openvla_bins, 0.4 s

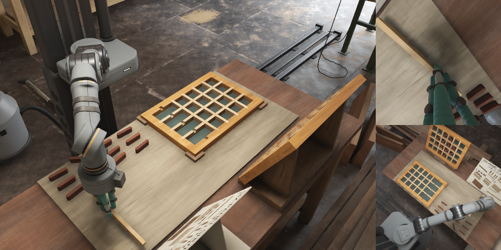R -242 254 1052, 0 73 69, -70 49 -52, 20. Base. Camera 963, 1 -72 -69

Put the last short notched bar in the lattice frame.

138 96 124 128 128 128 28 128 128 128
